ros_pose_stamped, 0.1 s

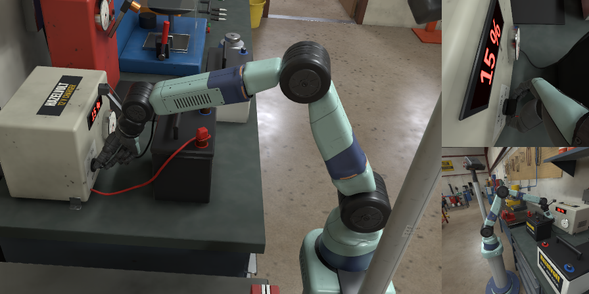R 113 663 84, -39 58 -72, 81 -16 -57, 37, tips 15 21 124, 24 71 125, 7 73 125, -10 42 56, -22 42 51. Camera -771 371 824, 80 -1 -60, 3 -100 6
pose: {position: {x: 0.1129, y: 0.6630, z: 0.0843}, orientation: {x: -0.761, y: -0.528, z: -0.004, w: 0.377}}
gripper: {position: 0.0367}
thumb: {thumb_x: 0.0149, thumb_y: 0.0206, thumb_z: 0.1243}
index: {index_x: 0.0236, index_y: 0.0714, index_z: 0.1251}
middle: {middle_x: 0.0065, middle_y: 0.0733, middle_z: 0.1252}
ring: {ring_x: -0.0098, ring_y: 0.0420, ring_z: 0.0564}
little: {little_x: -0.0217, little_y: 0.0417, little_z: 0.0514}

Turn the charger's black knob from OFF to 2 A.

pose: {position: {x: 0.1134, y: 0.6631, z: 0.0830}, orientation: {x: -0.755, y: -0.487, z: 0.081, w: 0.432}}
gripper: {position: 0.0217}
thumb: {thumb_x: 0.0179, thumb_y: 0.0436, thumb_z: 0.1183}
index: {index_x: 0.0226, index_y: 0.0604, index_z: 0.1231}
middle: {middle_x: 0.0055, middle_y: 0.0613, middle_z: 0.1222}
ring: {ring_x: -0.0107, ring_y: 0.0426, ring_z: 0.0561}
little: {little_x: -0.0213, little_y: 0.0417, little_z: 0.0514}
